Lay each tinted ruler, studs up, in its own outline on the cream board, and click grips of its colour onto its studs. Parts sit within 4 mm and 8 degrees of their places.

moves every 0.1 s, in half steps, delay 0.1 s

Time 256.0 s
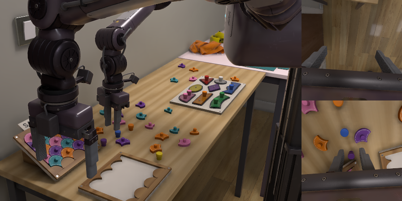C524 R469637508496600495573500432034e508536566 L463595392500600500589500454110e529501366

R482512486
R495506495
hold
hold
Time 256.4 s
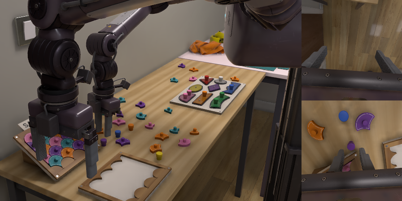C524 R465640504495600495573500432034e507537563 L463595393500600500589500454110e529501366

hold
hold
hold
R503500503
R503500505
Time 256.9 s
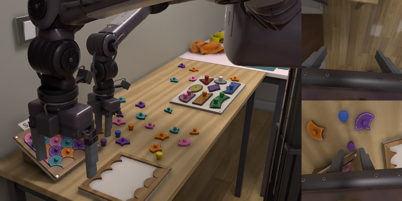C524 R465640504495600495573500432034e507538563 L463595393500600500589500454110e529501366

hold
hold
hold
R502512501
R502526501
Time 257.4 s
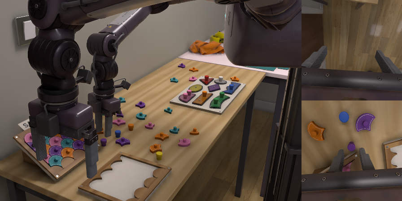C524 R465640505495600495573500432034e508538563 L463595393500600500589500454110e529501366

R502532501
R500528502
R502522501
R503514503
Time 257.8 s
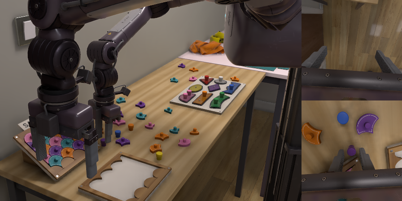C524 R465647505495600495573500432034e508542561 L463595393500600500589500454110e529501366

hold
R502500501
R502498501500498500466
hold
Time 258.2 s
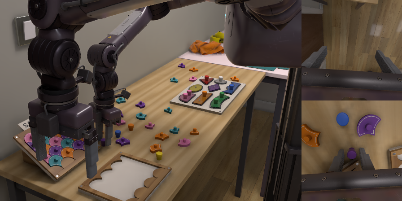C524 R465648505495600495574500432034e508542560 L463595393500600500589500454110e529501366

hold
hold
hold
hold
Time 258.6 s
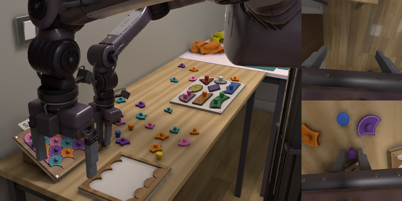C524 R465648505495600495574500433019e508542560 L463595393500600500589500454110e529501366

hold
hold
R502482501
R505462503
R519446518
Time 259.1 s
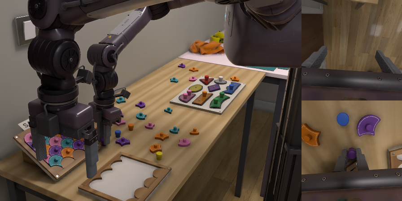C524 R465646505495600495574500433019e508540562 L463595393500600500589500454110e529501366

R535440537e511464555
R553454560e523468573
R567476575e535480578
R572492580
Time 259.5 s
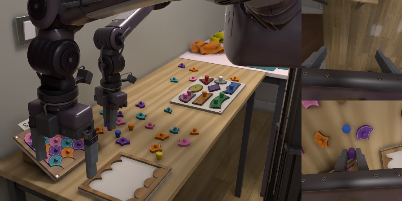C524 R474635514495600495574500433019e514534578 L463595393500600500589500454110e529501366

R572498580
R574500579
R574500579
R574500579e568486562
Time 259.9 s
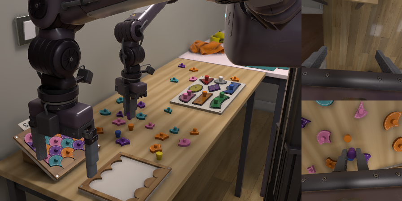C524 R490635532495600495574500433019e528532596 L463595393500600500589500454110e529501366

R574500579
R572500578
R572500580
R574500579
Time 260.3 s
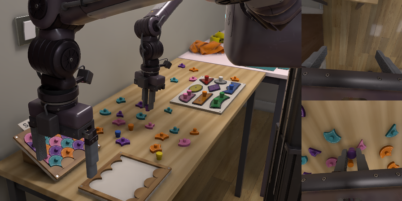C524 R508635552495600495574500433019e548529609 L463595393500600500589500454110e529501366

R572500580
R572500580
R572500578
R573500577
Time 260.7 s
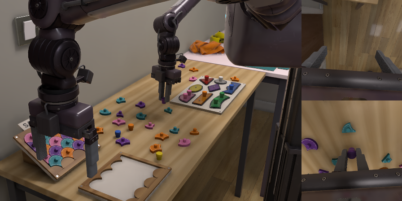C524 R523635569495600495574500433019e573525615 L463595393500600500589500454110e528501366

R573500577
R572500580
R572500580e602480478
R572498578e593484474
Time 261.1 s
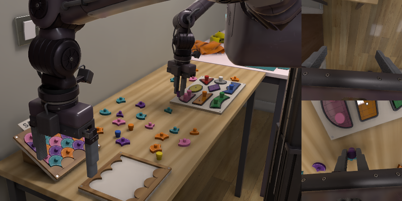C524 R537635584495600495574500433019e598520613 L463595393500600500589500454110e528501366

R572498578e578482472
R574500579e565478470
R572500578e557482470
R572500578e547482473
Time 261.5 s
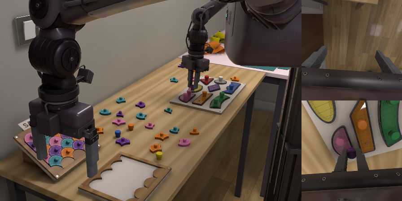C524 R553635602495600494574500433019e614516606 L463595393500600500589500454110e528501366

R572500578
R571500576
R569500574
R560502564
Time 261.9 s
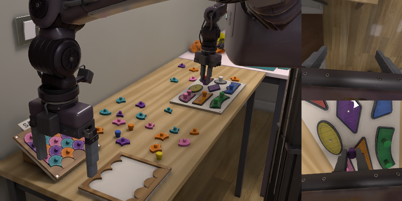C524 R569635619495600494574500433019e620511602 L463595393500600500589500454110e528501367

R549502550502502500500
R535504535e505504497
R521506522
R510502508
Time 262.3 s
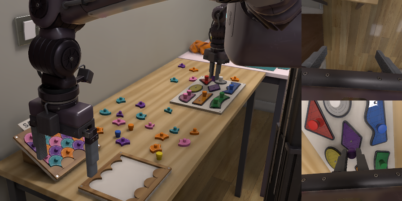C524 R578636629495600495573500432019e621512601 L463595393500600500589500454110e528501367

hold
hold
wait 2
R501500498
R499500496
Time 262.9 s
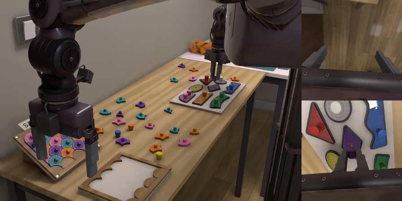C524 R579636630495600495573500432019e621511601 L463595393500600500589500454110e528501367

hold
hold
hold
R502514500
R504528499
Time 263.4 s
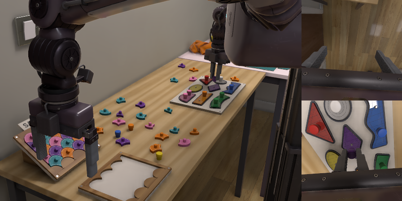C524 R578638630495600495573500432019e620512602 L463595393500600500589500454110e528501367

R504528499
R502522501
R500516500
R501514498
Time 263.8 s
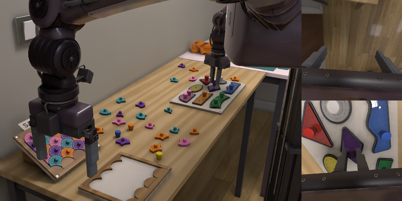C524 R578643630495600495573500432019e617514604 L463595393500600500589500454110e528501367

R503516497
R501520498
R502526500
R502532500
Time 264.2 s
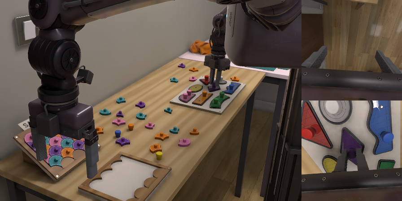C524 R578644630495600496573501432019e616515605 L463595392500600501589500454110e528501367

hold
R501530498498498500500
R502516500
R504502499
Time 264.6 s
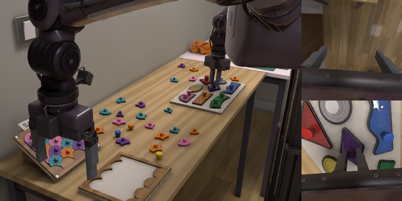C524 R578644630495600495574501432019e616515605 L463595392500600500589500454110e528501367

R502496500
R501492498500500500500
R501492498
hold
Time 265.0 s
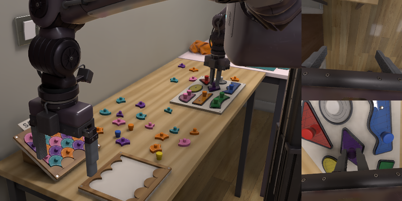C524 R578643630495600495574500432019e617514604 L463595393500600500589500454110e528501367

hold
hold
hold
hold
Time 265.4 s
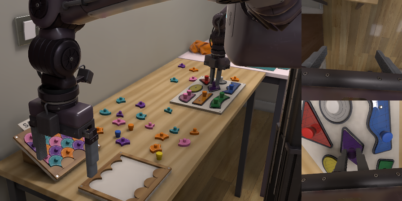C524 R578643630495600495574500432019e617514604 L463595393500600500589500454110e528501367

hold
R501504498
R501508498500500500515e499508502
Re502510500
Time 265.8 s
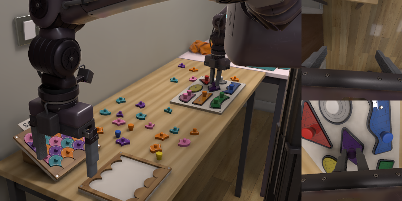C524 R578644630495600495574500432019e617515604 L463595393500600500589500454110e528501367

hold
hold
hold
hold
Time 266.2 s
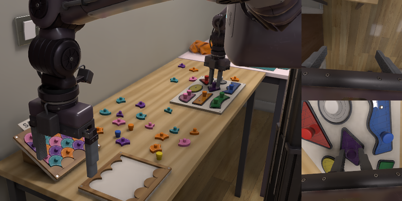C524 R578644630495600495574500432034e617515604 L463595393500600500589500454110e528501367

hold
hold
R502482500
R497466495
R479464472
